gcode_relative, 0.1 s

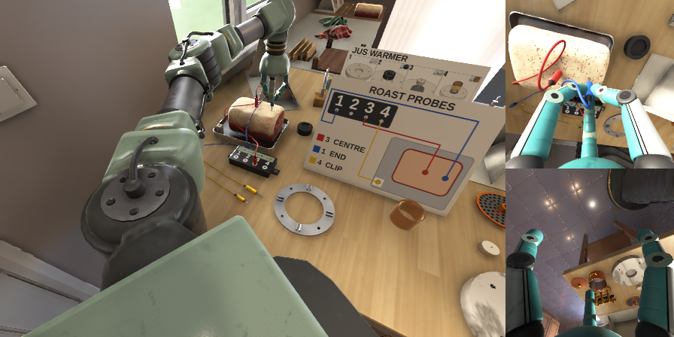R 334 -430 1123, 0 0 -100, 42 91 0, 142, tips 0 -82 147, 71 41 147, -71 41 147. L 500 599 1023, 1 1 -100, 96 -29 1, 5, tips 0 10 147, 10 -6 146, -8 -5 146. Base. Head 57 48. Camera 67 65 1422, 37 56 -74, 83 -55 0

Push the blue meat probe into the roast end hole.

T2 G91 G1 X0.1 Y-0.5 Z-4.9 A0.0 B0.0 C0.0 S37.2
